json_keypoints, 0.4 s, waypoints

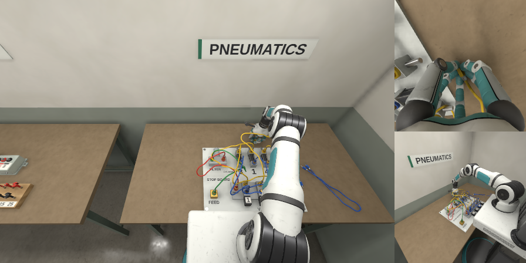R 699 -207 22, -3 12 -99, 28 -95 -12, 17, tips 0 -14 147, 11 -2 146, 11 12 146, -12 15 146, -13 -2 147. Base. Camera 21 185 933, 64 0 -77, 0 -100 0
{"arm": {"points": [702.2, -221.3, 141.5, 693.4, -189.5, 24.6, 703.7, -225.1, 20.1], "thumb": [0.0, -14.5, 146.7], "index": [10.8, -1.9, 145.9], "middle": [10.5, 12.3, 145.6], "ring": [-12.2, 15.0, 146.0], "little": [-12.8, -2.1, 146.6]}, "base": [0.0, 0.0, 0.000]}

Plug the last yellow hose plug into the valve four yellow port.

{"arm": {"points": [701.2, -221.2, 151.5, 694.5, -196.5, 33.7, 700.8, -218.2, 31.0], "thumb": [0.0, -4.9, 141.6], "index": [-0.4, -0.4, 140.0], "middle": [1.5, 6.2, 140.6], "ring": [-2.2, 6.0, 140.0], "little": [1.2, -2.1, 139.6]}, "base": [-0.1, 0.0, 0.000]}
